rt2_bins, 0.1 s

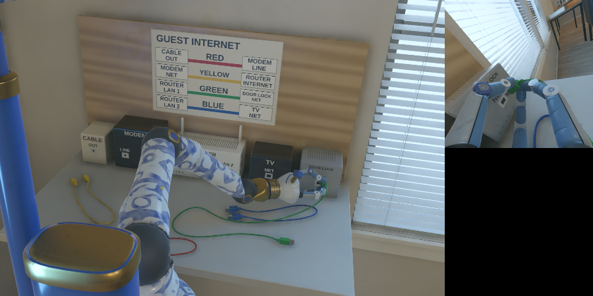R 657 -368 79, 42 -90 -6, -46 -16 -87, 7, tips 0 -15 147, 6 8 144, -5 8 143. Base. Camera -609 -237 848, 87 12 -47, 16 -99 4

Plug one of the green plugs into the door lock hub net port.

0 129 128 127 128 128 128 248 128 128 128 128 128 128 128 128 128 128 128 128
